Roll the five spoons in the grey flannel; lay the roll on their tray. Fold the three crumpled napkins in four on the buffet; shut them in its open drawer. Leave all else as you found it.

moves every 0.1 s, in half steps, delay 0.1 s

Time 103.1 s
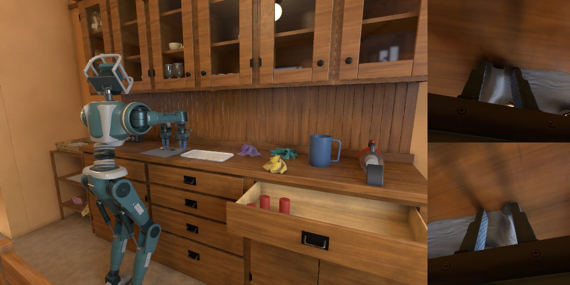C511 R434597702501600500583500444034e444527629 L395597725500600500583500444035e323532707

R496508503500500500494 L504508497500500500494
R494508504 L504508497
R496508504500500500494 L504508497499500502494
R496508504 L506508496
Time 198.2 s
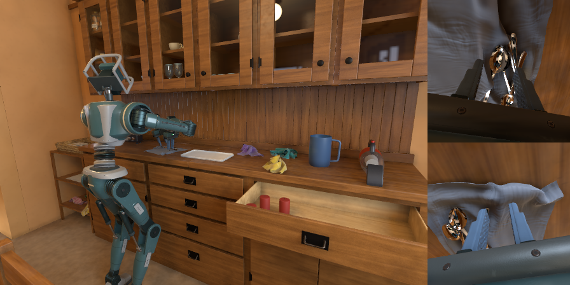C511 R414591678488599508444500417030e458543609 L395587705518597516574476562044e311531709

R500522500500500500494 L503518504
R500516500 L503512504
R500508500500500500494
hold
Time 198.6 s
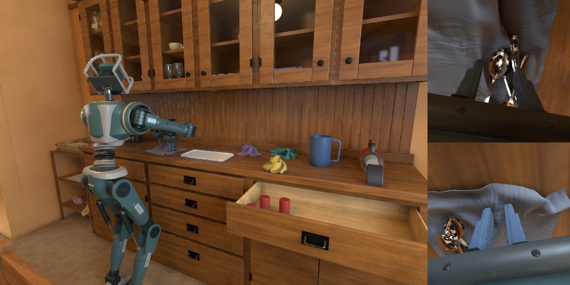C511 R414596678488599508443500418018e457546609 L396591705518597516574476562044e312533709

R500500500500500500496
hold
L500500500
hold
R499502502
R499504502
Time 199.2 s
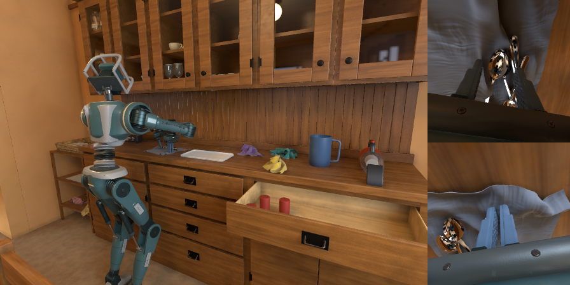C511 R414597678488599508444500417006e457546609 L396591706518597516574476562044e312533709

R500506500
R500506500
R500506500
L500500500
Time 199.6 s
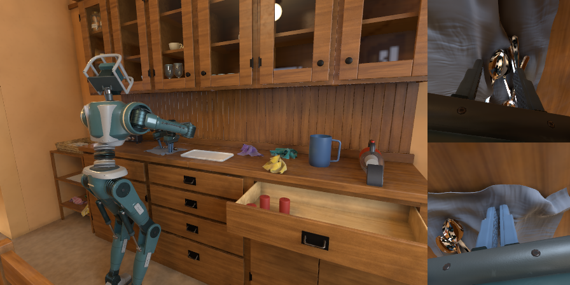C511 R413597678488599508444500417005e457546609 L396591705518597516574476562044e312533709

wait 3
L502502501
L502506501
L502510501
L503510504498500499500
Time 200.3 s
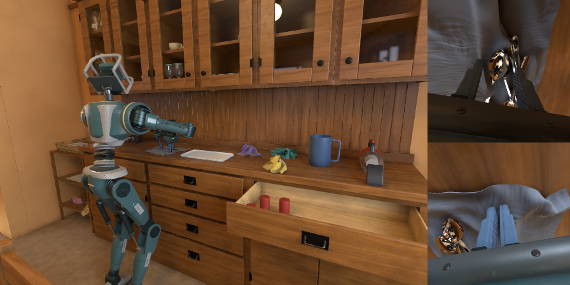C511 R413597678488599508444500417005e457546609 L396592705518597516574476562044e312533709

R500504500 L503510504
L502510501
L502510501
R500506500
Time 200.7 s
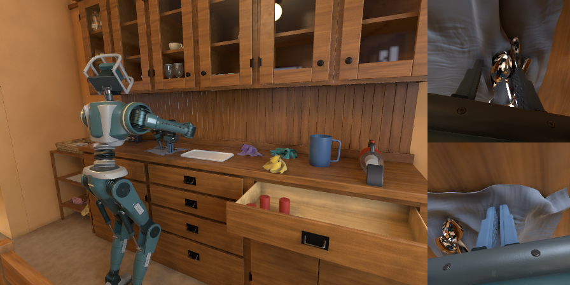C511 R413597678488599508444500417005e457546609 L397594706519597515574476563044e312534709

hold
hold
hold
hold
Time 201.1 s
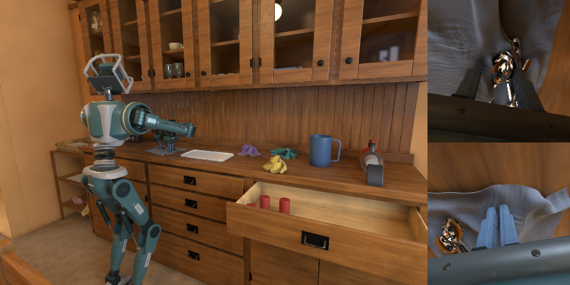C511 R413597678488599508444500417005e457546609 L397594706519597515574476562044e312535709

R500504500 L502500501500500500497
hold
L500500500500500500497
R500506500
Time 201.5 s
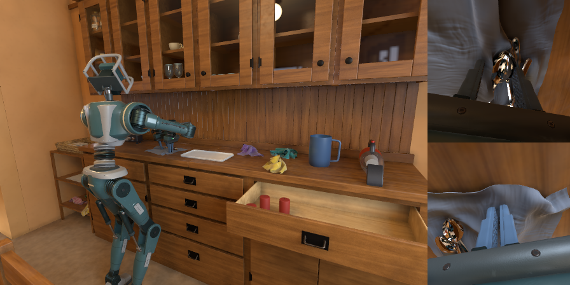C511 R413597678488599508444500417005e457546609 L397594706519597515574476562038e313535709

L500500500500500500497
hold
L500500500500500500497
hold
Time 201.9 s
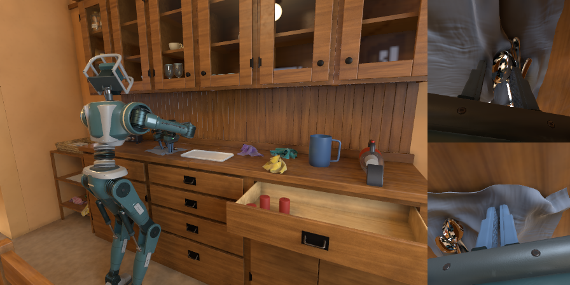C511 R413597678488599508444500417005e457546609 L397594706519597515574476562032e313535709

R500504500 L501502503500500500497
hold
L500502500500500500497
R500506500
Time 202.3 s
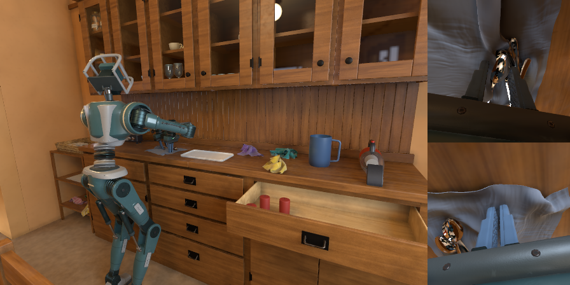C511 R413597678488599508444500417005e457546609 L397594706519597516574475562026e313535709

L500502500499500502497
hold
L502500501500500500497
hold
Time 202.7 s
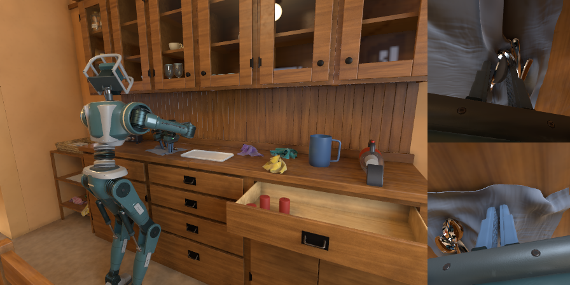C511 R413597678488599508444500417005e457546609 L397595706518597515574476563020e313535709

R500504500 L500500500500500500497
hold
L500500500500500500497
R500506500
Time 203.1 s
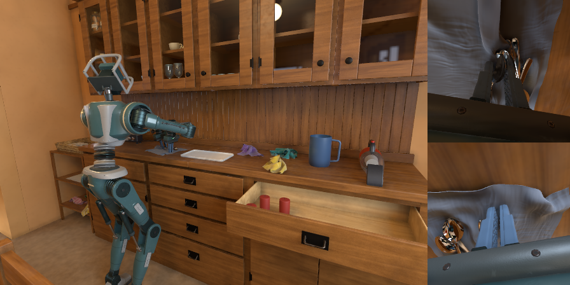C511 R413597678488599508444500417005e457546609 L397594706518597515574476562014e313535709

L500500500500500500497
hold
L499502502500500500497
hold
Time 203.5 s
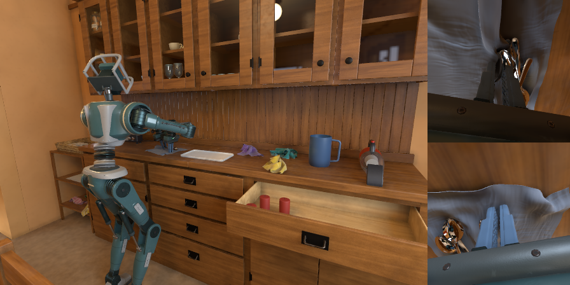C511 R413597678488599508444500417005e457546609 L397594706518597516574476562008e313535709

L502502501500500500497
hold
hold
R500504500 L500500500
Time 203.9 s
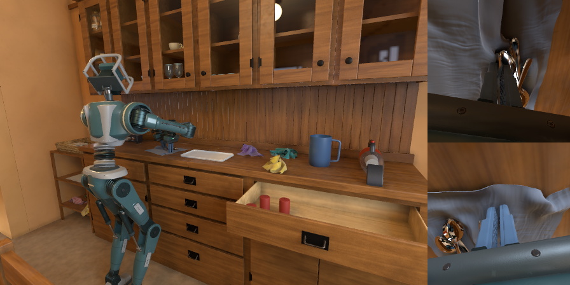C511 R413597678488599508444500417005e457546609 L397594706519597516574476562006e313535709

hold
L500500500500500500506
R500506500
hold
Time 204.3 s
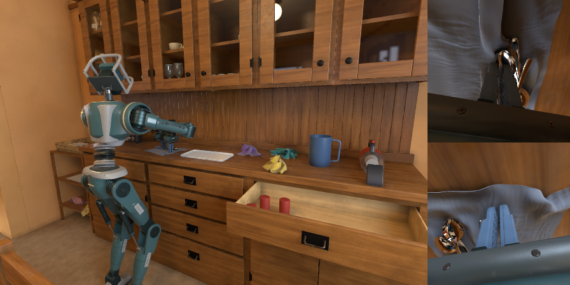C511 R413597678488599508444500417005e457546609 L397594706519597515574476562006e313535709

hold
L499500502
L498496504
R500504500 L497492505
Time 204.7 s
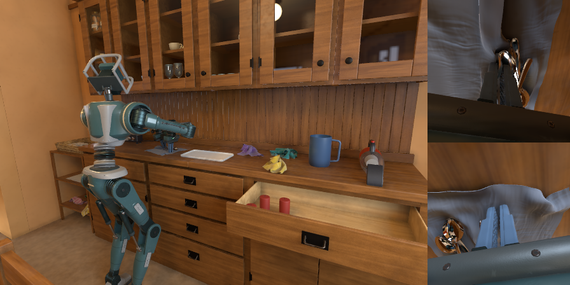C511 R413597678488599508444500417005e457546609 L397594706519597516574476562006e313535709

L497490505
R500506500 L495492506
L495492506
L495492506
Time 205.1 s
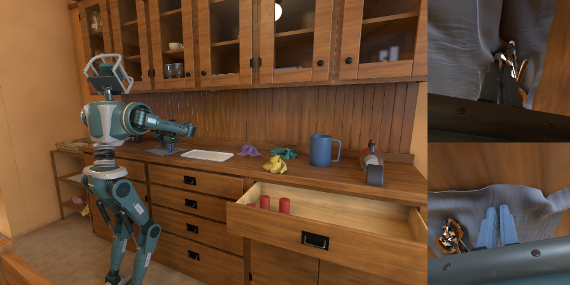C511 R413597678488599508444500417005e457546609 L396592707519597516574476562006e312534709

L496492507
L495494506
R500504500 L494496508
L493498510
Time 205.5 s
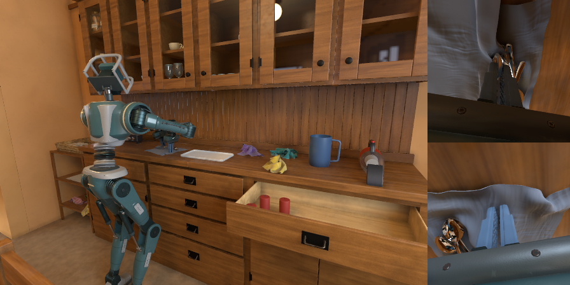C511 R413597678488599508444500417005e457546609 L395591708519597516574476562006e310533709

R500506500 L493498510
L493498510e490492502
L494498508e490492502
L493498510e493496501
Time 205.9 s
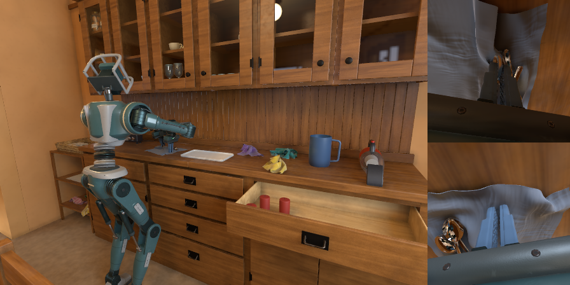C511 R413597678488599508444500417005e457546609 L393590710519597515574476562006e308532710

L493498510e493498501
L493498510
L493498510
R500504500 L493498510
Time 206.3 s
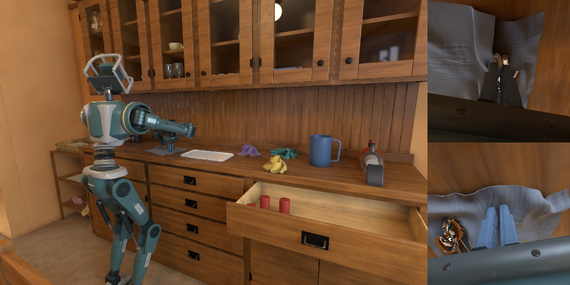C511 R413597678488599508444500417006e457546609 L391590712519597515574476562006e307531710

L493498510
R501506498 L500500500
hold
hold
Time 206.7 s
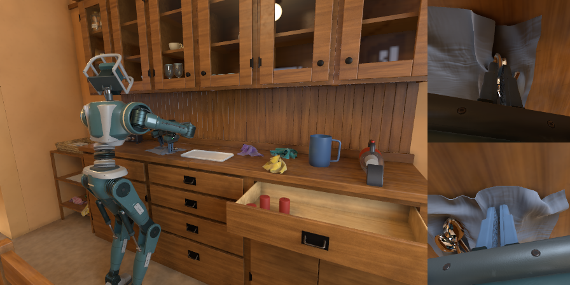C511 R413597679488599508444500417005e457546609 L391590713519597515574476562006e306531710

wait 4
L498500504
L496502507
L494502508
L493500510
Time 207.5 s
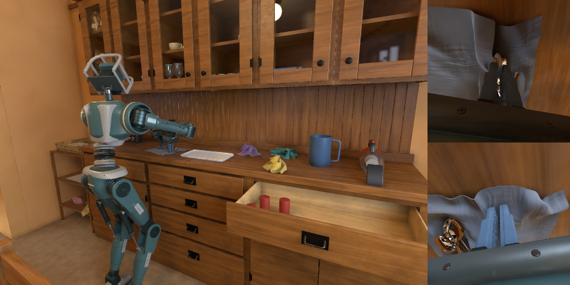C511 R413597679488599508444500417005e457546609 L391590713519597515574476562006e306531710

L492498512
L491500513
L489500512
L489500512
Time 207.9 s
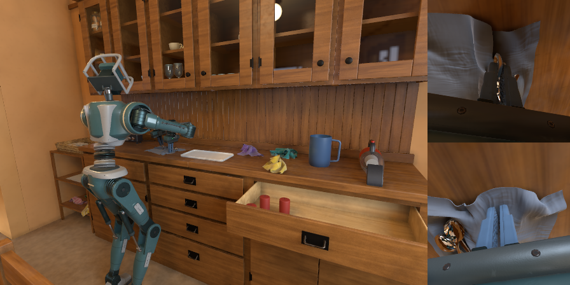C511 R413597679488599508444500417005e457546609 L389590715519597515575476562006e304532710

L491500513
R502508496 L491500513
L488500514
L488500514
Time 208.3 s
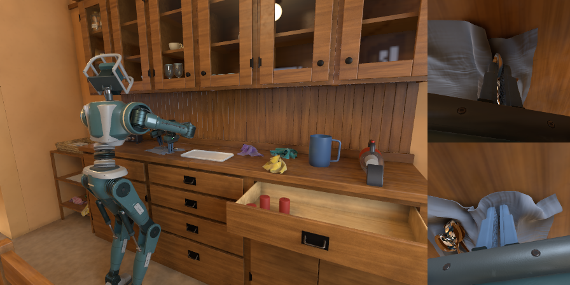C511 R413597679488599509444500417005e457546609 L388590716519597515575476562006e302532710

L491500513
R502506496 L493500510
L493500510
L492500512
